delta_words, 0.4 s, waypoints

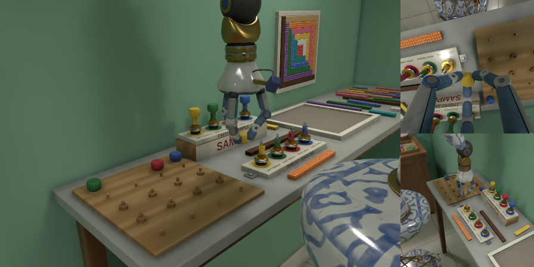R 75 222 650, 0 100 0, -100 0 -4, 21, tips 0 -18 146, 17 9 146, -16 9 145. Base. Camera 314, -1 32 95, 100 4 0

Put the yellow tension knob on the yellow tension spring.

R right 46 away 28 ccw 12 close 15t500509496i487493494m512493494 B501501500
